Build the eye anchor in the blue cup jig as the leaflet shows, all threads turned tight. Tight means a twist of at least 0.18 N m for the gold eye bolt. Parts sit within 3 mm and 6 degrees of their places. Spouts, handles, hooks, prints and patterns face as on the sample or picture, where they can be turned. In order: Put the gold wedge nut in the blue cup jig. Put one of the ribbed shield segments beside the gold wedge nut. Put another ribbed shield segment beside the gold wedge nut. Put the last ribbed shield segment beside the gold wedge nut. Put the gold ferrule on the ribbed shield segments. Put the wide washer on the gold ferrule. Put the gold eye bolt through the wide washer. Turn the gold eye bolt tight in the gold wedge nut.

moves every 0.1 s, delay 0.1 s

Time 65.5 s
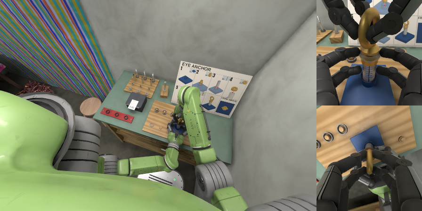C559 R533670325502600501556500417005t518491647i518512646m482511646r482489646e545625251 L533687327532518593594500467031t518524631i518477631m482479630r482521630e445641259

R500500500500561500500
R500500500500561500500
R500500499500561500500
R500500499499562500500
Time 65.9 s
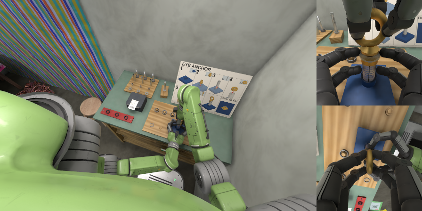C559 R533671325502600500483500401005t518491647i518512646m482511646r482489646e545628252 L533687327532518593594500467031t518524631i518477631m482479630r482521630e445641259

R501499499499562500500e500502503
R501499499500562500500
R500500499500561500500e501500501
R500500499500561500500e500498501 Le499503500
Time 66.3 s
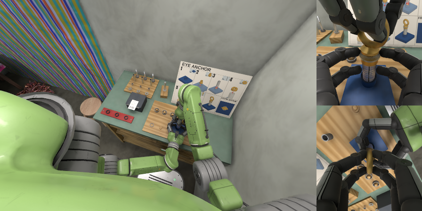C560 R533671325501600498409500459005t518491647i518512646m482511646r482489646e545630254 L533687327532518593594499467031t518524631i518477631m482479630r482521630e446641259

R500499499499562500500
R501500499500562500500e501502499
R500500499500561500500
R500499498500561500500e501503498
